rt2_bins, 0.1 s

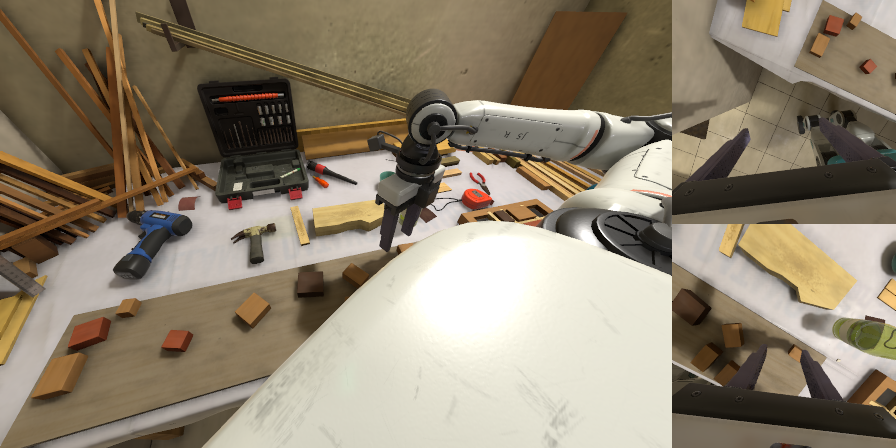R 254 -396 80, 0 -1 -100, -15 -99 1, 62. L 330 330 225, 1 0 -100, 0 -100 0, 128. Base. Camera 125 -59 460, 48 -51 -71, -73 -68 0

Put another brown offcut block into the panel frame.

0 137 144 128 129 128 133 132 128 128 128 128 128 128 0 128 128 128
